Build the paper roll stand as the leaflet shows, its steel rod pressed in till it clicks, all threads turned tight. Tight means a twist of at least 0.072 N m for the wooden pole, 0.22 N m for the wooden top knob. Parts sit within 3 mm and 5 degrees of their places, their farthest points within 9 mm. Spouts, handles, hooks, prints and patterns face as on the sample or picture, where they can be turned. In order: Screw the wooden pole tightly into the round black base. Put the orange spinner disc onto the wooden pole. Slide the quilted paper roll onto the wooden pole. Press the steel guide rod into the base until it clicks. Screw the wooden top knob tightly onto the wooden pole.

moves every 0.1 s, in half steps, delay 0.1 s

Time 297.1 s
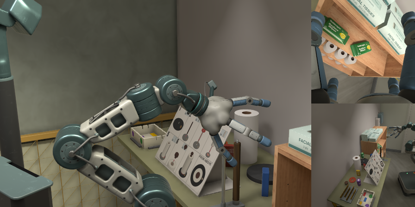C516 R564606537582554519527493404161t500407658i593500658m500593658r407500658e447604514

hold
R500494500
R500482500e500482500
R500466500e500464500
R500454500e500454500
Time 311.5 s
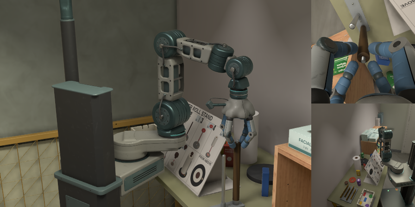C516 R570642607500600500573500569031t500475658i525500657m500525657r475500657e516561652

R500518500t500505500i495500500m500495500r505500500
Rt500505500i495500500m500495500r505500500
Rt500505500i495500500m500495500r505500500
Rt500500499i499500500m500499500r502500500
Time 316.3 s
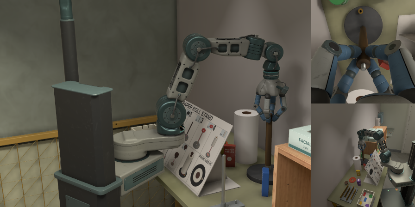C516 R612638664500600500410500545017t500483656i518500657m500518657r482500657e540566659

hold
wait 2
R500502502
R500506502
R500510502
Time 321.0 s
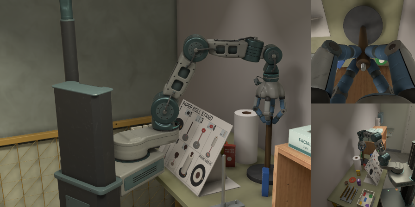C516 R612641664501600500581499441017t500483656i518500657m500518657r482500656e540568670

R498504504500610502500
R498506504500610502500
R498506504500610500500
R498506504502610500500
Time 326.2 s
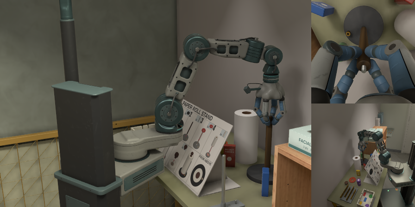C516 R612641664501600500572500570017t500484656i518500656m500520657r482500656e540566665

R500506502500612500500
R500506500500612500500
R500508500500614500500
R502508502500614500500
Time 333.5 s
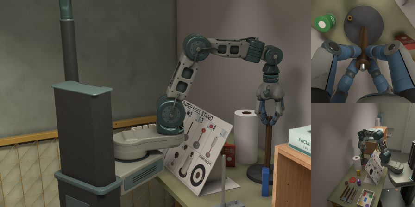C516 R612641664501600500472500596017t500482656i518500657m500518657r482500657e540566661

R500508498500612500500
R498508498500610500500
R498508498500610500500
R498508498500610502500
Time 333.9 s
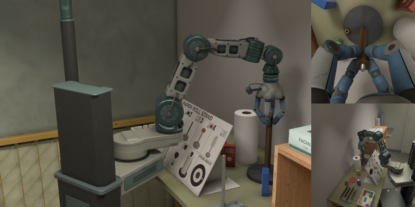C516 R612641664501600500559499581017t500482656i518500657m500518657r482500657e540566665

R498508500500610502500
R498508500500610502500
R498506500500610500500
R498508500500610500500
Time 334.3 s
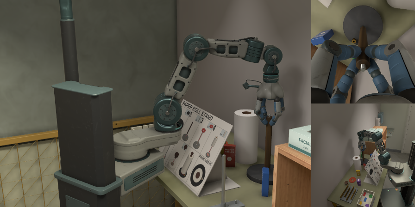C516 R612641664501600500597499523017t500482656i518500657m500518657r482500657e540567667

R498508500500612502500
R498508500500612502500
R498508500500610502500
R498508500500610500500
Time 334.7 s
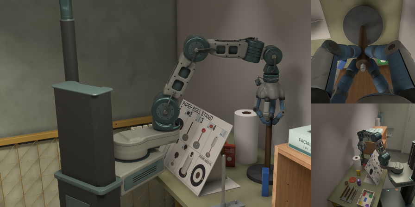C516 R612641664500600499578499437017t500482656i518500657m500518657r482500657e540568670

R498508502500610500500
R500508502502610500500
R500508502502610500500
R500506502500610502500
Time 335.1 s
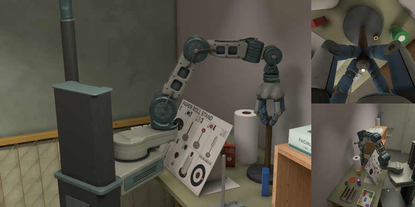C516 R612641664500600500508500400017t500482656i518500657m500518657r482500657e540569671

R500508502500610502500
R500508502500610500500
R500508500500610500500t500523486i464500475m500464474r535500475
R502508500500610500500t500510495i484500491m500483491r516500491
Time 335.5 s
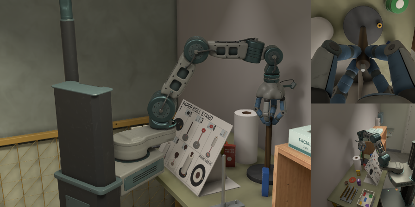C516 R612641664500600500433500426017t500482656i518500657m500518657r482500657e541570672

R502508500500606500500t500499500i501500500m500501500r499500500
R502508500500572500500t500497500i503500500m500503500r497500500
R502508500500530500500t500496500i504500500m500504500r496500500
R500504502t500493500i507500500m500506499r494500500
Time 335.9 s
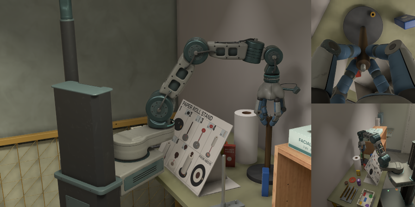C516 R612642664500600500403500477022t500480656i520500657m500521658r479500657e541571673

Rt500495501m500506499
R500500500500498500500i504500500m500504500
R500500498500464500500
R500498500500418500500
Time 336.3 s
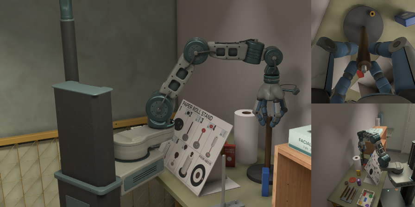C516 R612642664499600500403499476034t500474657i526500657m500527657r474500657e541571673

R498496500500392500500m500499500
R500496500500388500500m500499500
R500498500500388500500t500499500
R500498498500388500500
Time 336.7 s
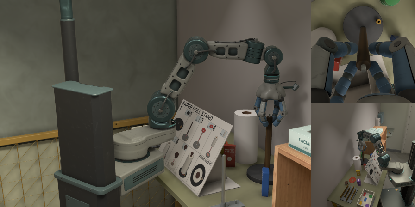C516 R612642664500600500447500415034t500474657i527500657m500527657r473500657e541570672

R498496500500386500500
R498496500500386500500
R498498500500388502500
R500500500500388502500
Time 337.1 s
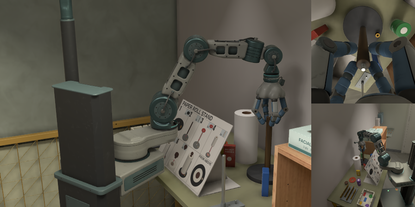C516 R612641664500600500528500404035t500473657i527500657m500527657r473500657e540568670

R500500500500388500500
R500500500500386500500
R500500500500386500500
R500500500500388500500
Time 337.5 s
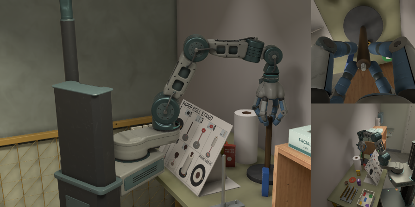C516 R612641664500600499590500457035t500473657i527500657m500527657r473500657e540567668

R500500500500388500500
R500500500500388500500
R500500500500388500500
R500500498500388500500
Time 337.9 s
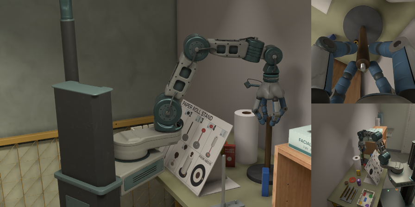C516 R612641664500600500596500528035t500473657i527500657m500527657r473500657e540567666

R500500498498388500500
R500500500498386500500
R500500502500386500500
R500498500500388500500
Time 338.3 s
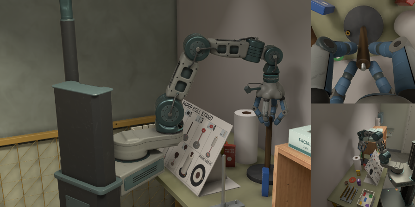C516 R612641664500600500533500594035t500473657i527500657m500526657r473500657e540566662

R500498500500388500500
R500500500500388500500
R500502500500388500500
R500500500500388500500t500503500i497500500m500497500r503500500
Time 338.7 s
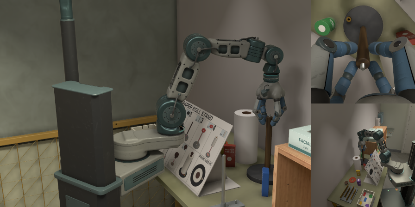C516 R612641664500600500453500588035t500473657i527500657m500526657r473500657e540566659

R500500500500386500500t500505500i496500500m500495500r504500500
R500500500500390500500i496500500
R500500500500426500500t500505500i496500500m500495500r504500500
R500500500500470500500t500505500i496500500m500495500r504500500
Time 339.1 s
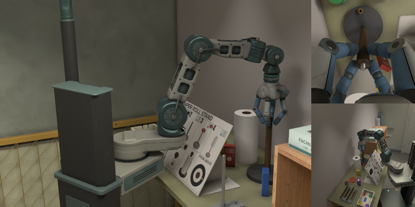C516 R612641664500600500404500528026t500478657i523500657m500522657r477500657e541566656

Rt500505500i496500500m500495500r504500500
Rt500499500i496500500m500501500r504500500
R498500500500504500500t500505498i494500498m500493497r506500498
R500502500500538500500t500516491i478500487m500476486r522500487
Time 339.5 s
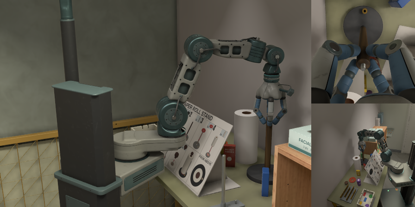C516 R612641664500600500402500521022t500480658i520500658m500520658r480500658e541566656

R502504500500582500500t500526484i464500475m500462474r536500475
R500506498500606500500t500529481i460500469m500458468r540500469
R500508498500612500500t500528482i461500470m500459469r539500470
R500510498500614500500
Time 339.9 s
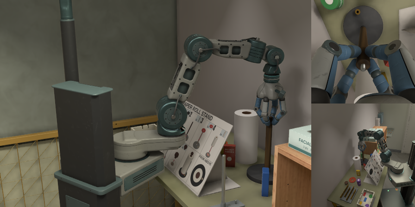C516 R612642664500600501424500565017t500482656i518500656m500518657r482500656e541566658

R500508498500614500500
R500508498500612500500
R498508498500612500500
R498508498500614502500
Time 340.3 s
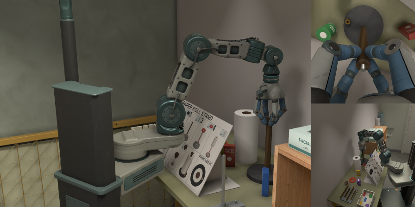C516 R612642664501600500508499600017t500482656i518500656m500518657r482500656e540566662

R498508498500614502500
R498508500500614502500
R498508500500614502500
R498506500500612502500
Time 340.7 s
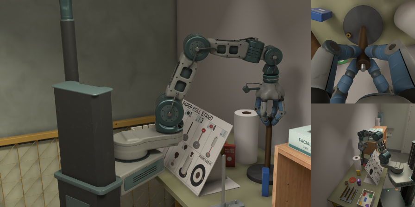C516 R612642664501600500573499568017t500482656i518500656m500518657r482500656e540566664

R498506500500612500500
R498506500500614500500
R498508500500614502500
R498508500500612502500
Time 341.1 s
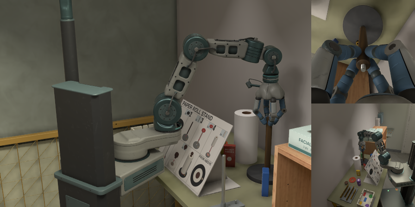C516 R612642664501600500600499491017t500482656i518500656m500518657r482500656e540567667

R498508502500612502500
R498508502500614500500
R498506502500614500500
R500508502502612500500
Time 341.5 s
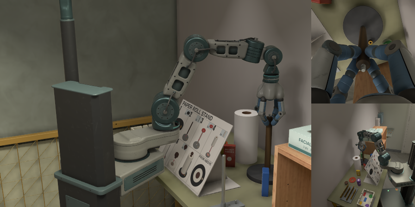C516 R612642664500600499551499414017t500482656i518500656m500518657r482500656e540568670

R500508502502612502500
R500508502500612502500
R500508502500612500500
R500508500500614500500
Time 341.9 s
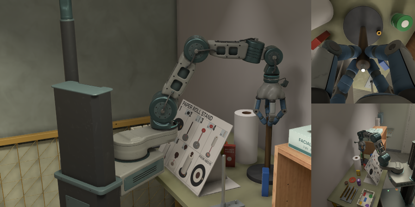C516 R612642664499600500481500402017t500482656i518500656m500518657r482500656e541569671

R500508500500614500500t500523486i466500476m500464475r534500476
R502508500500612500500t500510495i484500492m500484492r516500492
R500500500500496500500t500499500i501500500m500501500r499500500
Rt500497500i503500500m500502500r497500500
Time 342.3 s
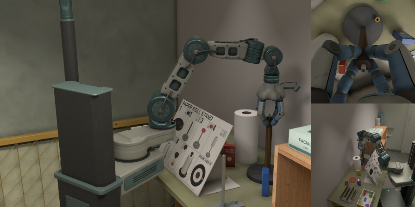C516 R612642664500600500415500448018t500482656i518500657m500519657r481500657e541570672

Rt500495500i504500500m500504500r496500500
Rt500493500i507500500m500506499r494500500
Rt500494501m500506500
R502500500500498500500m500504500
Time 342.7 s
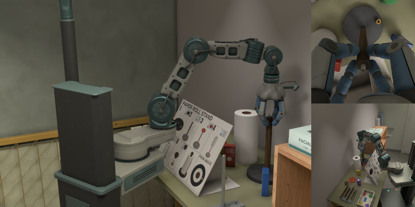C516 R612642664500600500429500430028t500477656i523500657m500523657r477500657e541570672

R500500500500468500500
R500498500500426500500
R500498498500402500500
R500498498500394500500
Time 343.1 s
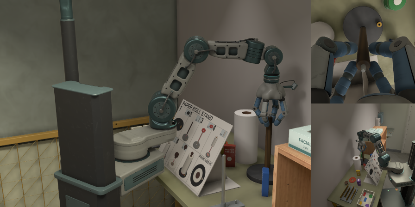C516 R612642664500600500457500409035t500473657i527500657m500527657r473500657e541569671

R500498500500392500500
R500500500500394500500
R500500500500394500500
R500500500500392500500
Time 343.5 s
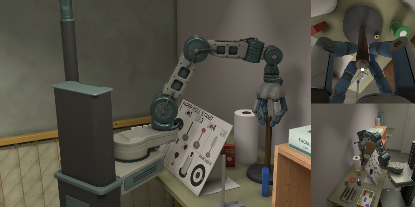C516 R612641664500600500534500406035t500473657i527500657m500527657r473500657e540568669

R500500500500392500500
R500500500500394500500
R500500500500394500500
R500500500498394500500
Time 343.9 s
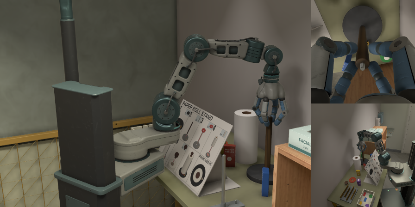C516 R612641664501600500591500459035t500473657i527500657m500527657r473500657e540567667

R500500500498394500500
R500500500500394500500
R500500500500394500500
R500500500500394500500
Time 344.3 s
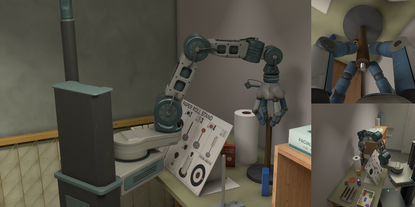C516 R612641664501600500593499536035t500473657i527500657m500527657r473500657e540566665

R500500500500392500500
R500500500500392500500
R500500500498394500500
R500500500498394500500t500502500i499500500m500498500r501500500
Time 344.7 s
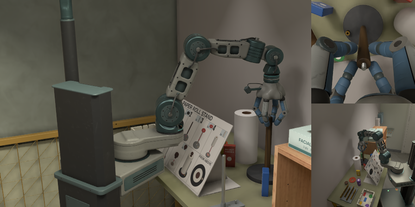C516 R612642664500600501539499592035t500473657i527500657m500527657r473500657e540566662

R500500500500394500500t500505500i496500500m500496500r504500500
R500500500500396500500m500496500
R500498500500424500500t500505500i496500500m500495500r504500500
R498500500500466500500t500505500i496500500m500495500r504500500
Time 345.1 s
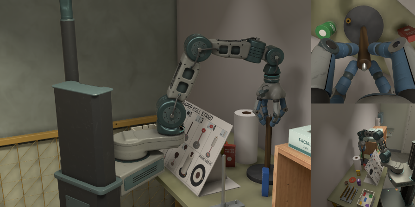C516 R612642664500600500465500594027t500478657i524500657m500524657r477500657e541566659

R500500500t500505500m500495500r504500500
R500500500t500503500i496500500m500495500r504500500
R500500500500504500500t500499500i499500501m500501500r504500501
R500502500500534500500t500503498i498500499m500496498r502500499
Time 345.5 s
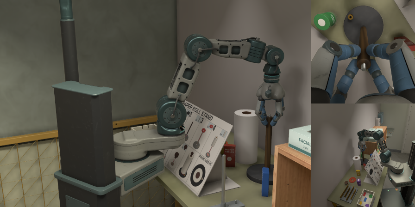C516 R612641664500600500458500591021t500481658i521500657m500521658r480500657e541566659

R500506498500578500500t500515492i481500489m500478488r519500489
R498508498500604500500t500525485i466500477m500463476r533500476
R498506500500610500500t500529481i459500469m500457467r539500469
R498506500500612500500t500527482i460500470
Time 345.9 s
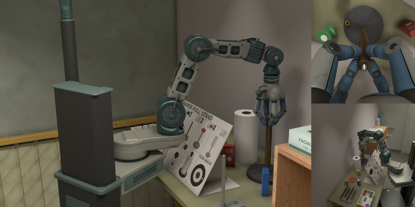C516 R612642664500600500504500600018t500483656i519500656m500520657r483500656e540566661

R502500500500472500500t500526483r537500472
Rt500525484
hold
hold
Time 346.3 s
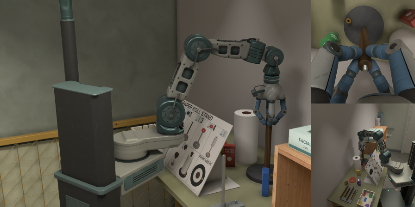C516 R612642664500600501511499599017t500485656i519500656m500520658r484500655e541566661

hold
R500500498498514500500
R498504498498548500500
R498506498500578498500
